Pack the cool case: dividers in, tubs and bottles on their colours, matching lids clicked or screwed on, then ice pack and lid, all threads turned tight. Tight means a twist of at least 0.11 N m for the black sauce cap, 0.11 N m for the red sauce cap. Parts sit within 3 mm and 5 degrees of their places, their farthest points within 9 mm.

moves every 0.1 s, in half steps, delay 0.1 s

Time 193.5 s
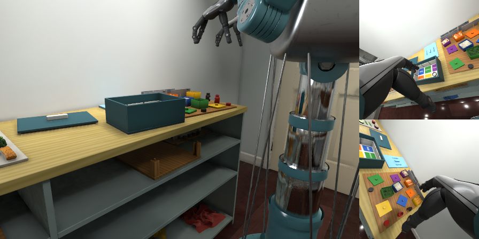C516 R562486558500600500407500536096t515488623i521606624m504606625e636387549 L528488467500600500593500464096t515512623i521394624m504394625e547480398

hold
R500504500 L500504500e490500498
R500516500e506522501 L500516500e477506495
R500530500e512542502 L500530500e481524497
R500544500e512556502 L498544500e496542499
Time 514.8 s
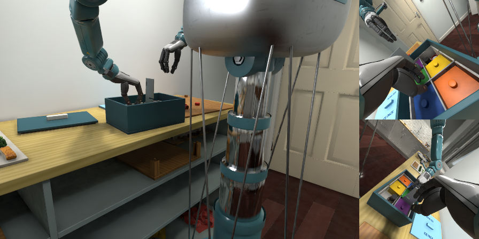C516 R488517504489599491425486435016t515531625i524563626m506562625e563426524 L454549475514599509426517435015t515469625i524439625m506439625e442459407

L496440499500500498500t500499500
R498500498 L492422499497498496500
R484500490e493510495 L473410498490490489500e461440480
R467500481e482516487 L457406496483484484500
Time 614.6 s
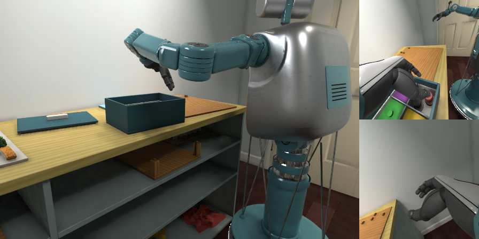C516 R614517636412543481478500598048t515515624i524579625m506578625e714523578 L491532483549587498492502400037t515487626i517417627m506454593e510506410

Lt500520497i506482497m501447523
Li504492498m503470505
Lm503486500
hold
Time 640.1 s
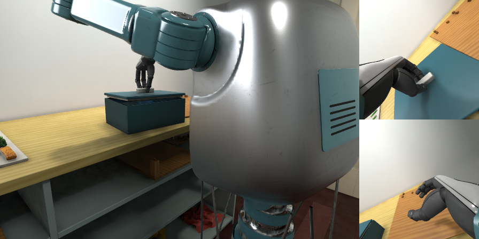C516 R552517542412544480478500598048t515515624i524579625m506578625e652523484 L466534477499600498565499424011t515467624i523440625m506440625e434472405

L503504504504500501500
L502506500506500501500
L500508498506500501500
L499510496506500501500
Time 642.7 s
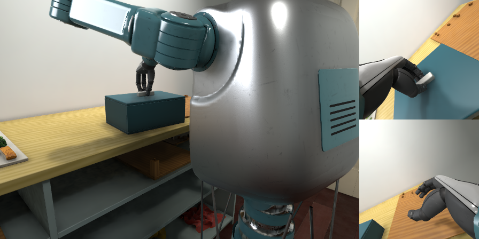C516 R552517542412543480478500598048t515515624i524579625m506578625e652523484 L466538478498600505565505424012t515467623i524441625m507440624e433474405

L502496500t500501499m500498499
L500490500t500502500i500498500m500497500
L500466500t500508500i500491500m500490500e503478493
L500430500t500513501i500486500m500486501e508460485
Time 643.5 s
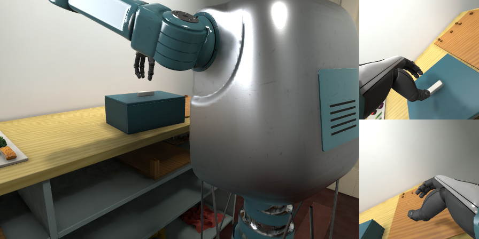C516 R552517542412543480478500598048t515515624i524579625m506578625e652523484 L466519477498600505565505424050t515485624i524421625m507420625e435465401

Li500499500
hold
hold
hold
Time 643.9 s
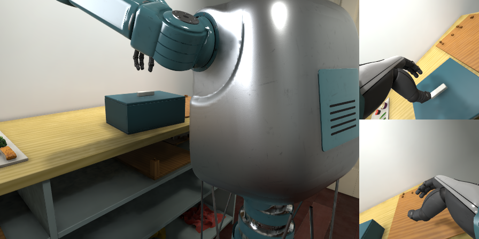C516 R552517542412543480478500598048t515515624i524579625m506578625e652523484 L466514477498600505565505424055t515488624i524419625m506418626e435462400

hold
L500502500
hold
L500502500
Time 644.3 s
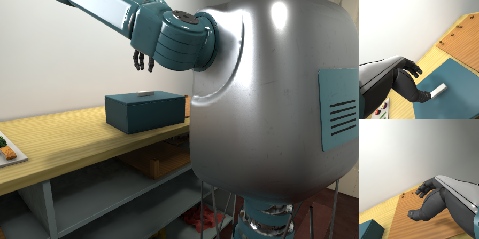C516 R552517542412543480478500598048t515515624i524579625m506578625e652523484 L466514477498600505565505424055t515488624i524418625m506418626e435463400

hold
hold
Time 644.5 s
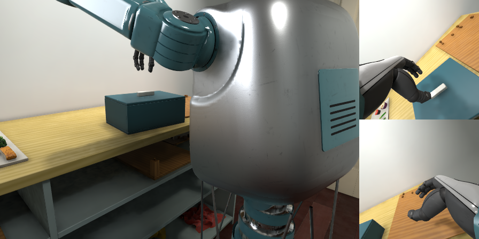C516 R552517542412543480478500598048t515515624i524579625m506578625e652523484 L466514477498600505565505424055t515488624i524418625m506418626e435463400

hold
hold
hold
hold
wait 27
done
